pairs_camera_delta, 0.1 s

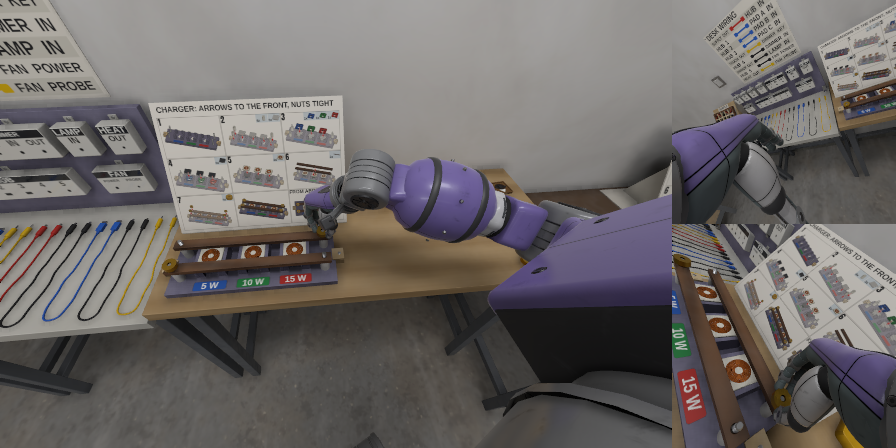R -30 14 564, 0 66 75, -65 -57 50, 18, tips 11 30 124, 24 62 125, 6 63 125, -10 41 57. L -389 183 7, 0 66 75, 53 64 -56, 96, tips 15 12 123, 21 -106 124, 4 -106 125, -13 -107 122. Base. Head -32 49. Camera 504, 0 -66 -75

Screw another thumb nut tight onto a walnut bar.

R: position x=-1 y=-1 z=+1 rotation rx=+0.3 ry=+6.6 rz=+7.5 grip=-15 thumb thumb_x=+9 thumb_y=+30 thumb_z=-12 index index_x=-2 index_y=-13 index_z=-5 middle middle_x=-1 middle_y=-13 middle_z=-6 ring ring_x=+0 ring_y=+0 ring_z=-1 | L: position x=+0 y=+0 z=+1 rotation rx=+0.0 ry=+0.0 rz=+0.0 | base forward=+0 left=+0 turn_left=+0.0 | head pan=+0.1 tilt=-0.1
